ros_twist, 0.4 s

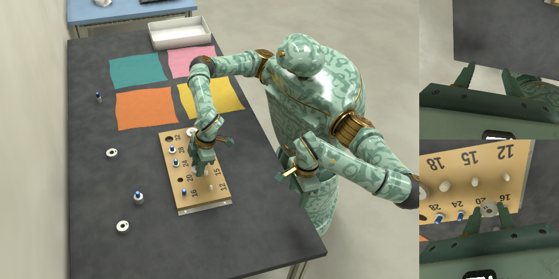R 630 2 97, 20 -5 -98, 24 97 0, 35. L 460 300 153, -1 1 -100, -34 -94 -1, 57. Base. Camera 1055 689 1078, -40 -57 -72, -82 57 0

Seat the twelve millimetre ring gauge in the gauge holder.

right_twist: {linear: {x: -0.045, y: 0.119, z: -0.038}, angular: {x: -0.01, y: 0.01, z: 0.17}}
right_gripper: {position: 0.025}
left_twist: {linear: {x: 0.000, y: 0.000, z: 0.000}, angular: {x: 0.00, y: 0.00, z: 0.00}}
left_gripper: {position: 0.057}
cmd_vel: {linear: {x: 0.000, y: 0.000}, angular: {z: 0.000}}
